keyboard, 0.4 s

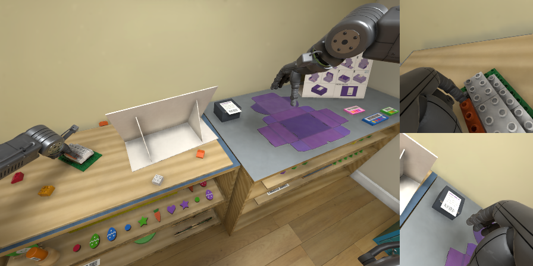R 250 235 428, 0 100 0, -20 0 98, 81, tips 13 -10 103, 18 89 104, 3 90 105, -11 90 102, -24 88 86. L -522 494 410, 9 97 21, 92 0 -40, 27, tips 13 -12 104, 13 -67 105, 5 -38 53, -9 -36 47, -19 -36 43. Base. Head -12 43. Camera 570, 0 68 74, 100 0 0

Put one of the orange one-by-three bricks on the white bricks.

L> r1 w1 x15 thumb -1 14 2 index -1 -12 2
